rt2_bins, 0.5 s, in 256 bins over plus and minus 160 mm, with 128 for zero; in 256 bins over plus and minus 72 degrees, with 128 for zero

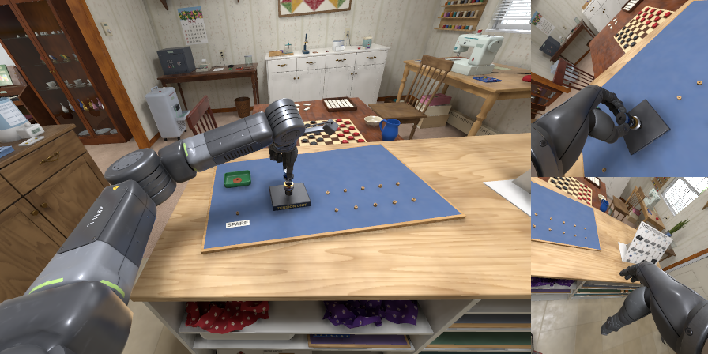R 428 -264 300, 0 0 -100, 100 0 0, 96, tips 15 -12 123, 21 106 124, 4 106 125, -13 107 122, -28 104 102. L 623 286 126, -1 0 -100, -86 -51 0, 19, tips 16 -29 124, 24 -63 125, 7 -64 125, -10 -42 60, -21 -40 54. Base. Head 31 29. Camera 160 53 492, 66 46 -60, 52 -85 -8

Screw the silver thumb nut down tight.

0 128 128 128 128 128 128 0 128 128 128 128 128 128 128 128 128 128 128 128 128 128 128 128 129 128 128 128 34 246 128 126 127 128 129 128 127 129 128 128 127 126 128 128 127 128 128 128 128 128
